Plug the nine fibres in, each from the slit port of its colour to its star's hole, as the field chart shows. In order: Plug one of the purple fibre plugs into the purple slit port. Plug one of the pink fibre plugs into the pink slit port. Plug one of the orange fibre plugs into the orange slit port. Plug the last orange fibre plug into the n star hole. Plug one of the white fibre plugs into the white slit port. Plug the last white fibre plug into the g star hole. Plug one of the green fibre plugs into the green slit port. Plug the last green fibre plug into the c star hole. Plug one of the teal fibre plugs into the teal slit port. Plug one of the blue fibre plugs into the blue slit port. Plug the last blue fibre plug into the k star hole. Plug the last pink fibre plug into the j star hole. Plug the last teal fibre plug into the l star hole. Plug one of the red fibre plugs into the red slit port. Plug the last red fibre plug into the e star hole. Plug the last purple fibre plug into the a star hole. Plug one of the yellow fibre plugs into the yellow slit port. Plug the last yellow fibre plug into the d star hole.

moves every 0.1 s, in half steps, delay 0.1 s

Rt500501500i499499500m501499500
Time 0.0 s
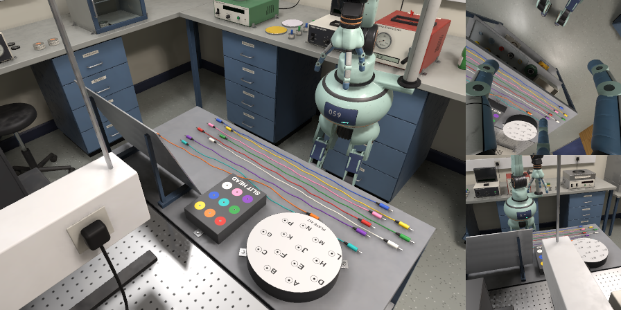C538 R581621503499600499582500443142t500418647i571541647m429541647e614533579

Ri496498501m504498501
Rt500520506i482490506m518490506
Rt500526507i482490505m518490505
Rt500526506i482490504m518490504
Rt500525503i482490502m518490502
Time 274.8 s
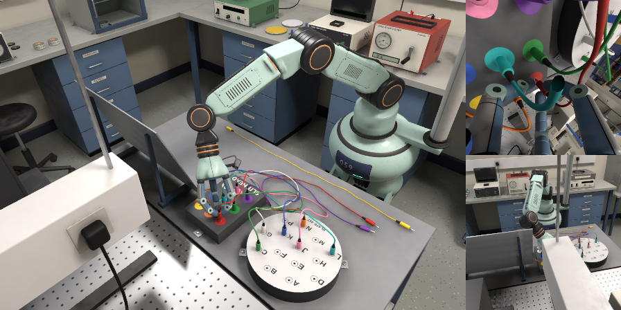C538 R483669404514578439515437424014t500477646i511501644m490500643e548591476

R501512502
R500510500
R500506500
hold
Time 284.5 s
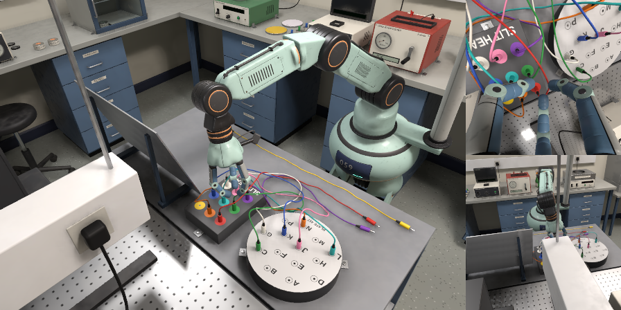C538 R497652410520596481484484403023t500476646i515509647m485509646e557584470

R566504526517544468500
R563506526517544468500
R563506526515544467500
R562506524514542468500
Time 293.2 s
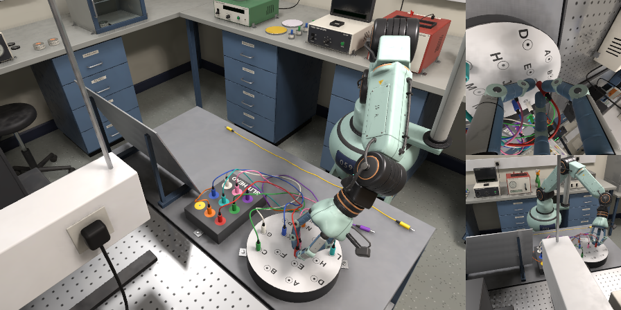C538 R530664368441580489421440485014t500477646i511500643m489500643e591577450

hold
hold
R503510500497500500500
R506516501496500501500
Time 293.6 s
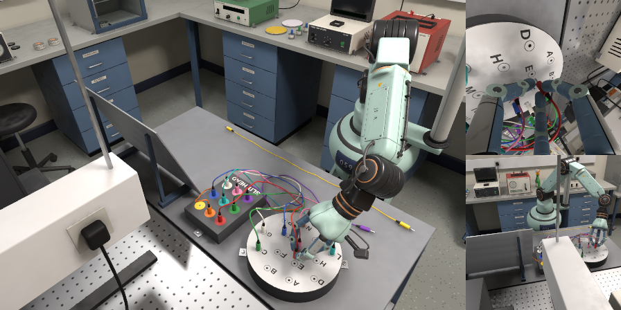C538 R530665368441580488421440485014t500477646i511500643m489500643e591577450

R503514500497500502500
R498508501
R497508502
R495506504
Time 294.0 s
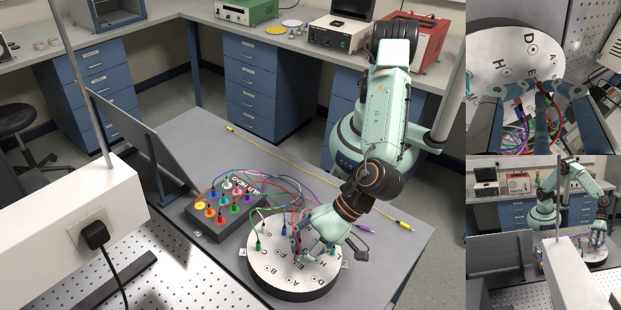C538 R530668368441579487422439486014t500477646i511500643m489500643e591577449

R496506501
R496506501
R498508501
R503510500
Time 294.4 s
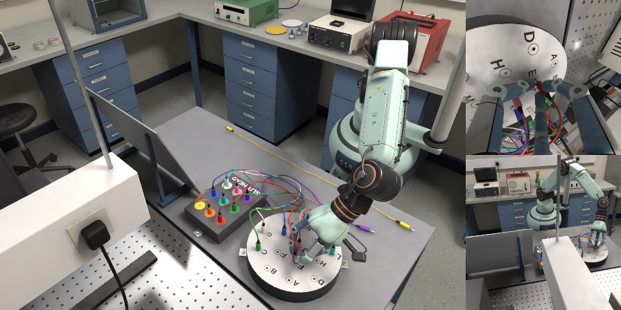C538 R529669369441579487422439486014t500477646i511500643m489500643e590578449

R504512499
R503512500
R500510500
hold
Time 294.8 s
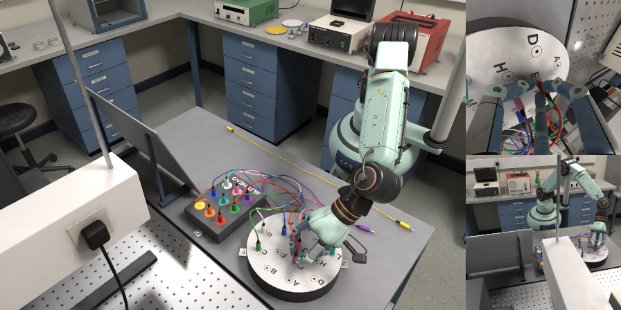C538 R530670369440579487422439486014t500477646i511500643m489501643e590578449

hold
Ri507504499m493504499
hold
Ri507504499m493504499
Rt500499501i507504498m493504498
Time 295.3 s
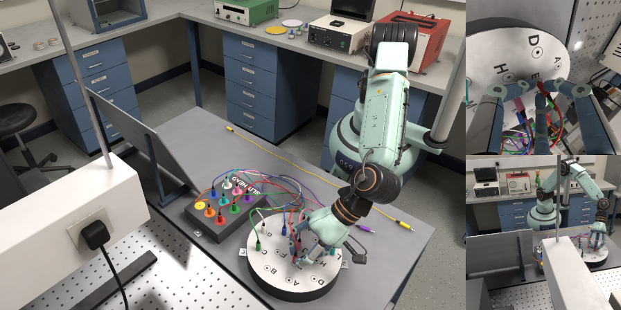C538 R530671369441579487422439486019t500478646i515503642m485503642e590578449

Rt500499502i508505500m492505500
Rt500498502i506503501m494503501
hold
Rt500495502i501500501m499500501
